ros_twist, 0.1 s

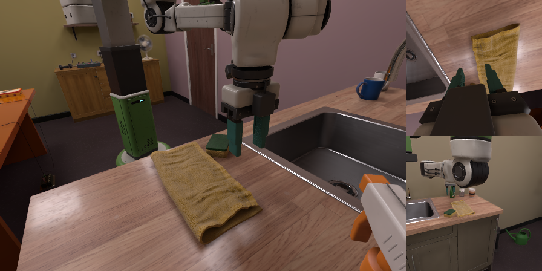R 903 -254 1041, 0 0 -100, -34 -94 0, 50. Camera 1087 -566 1251, -62 63 -46, 73 69 -5

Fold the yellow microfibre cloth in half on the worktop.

finished: true
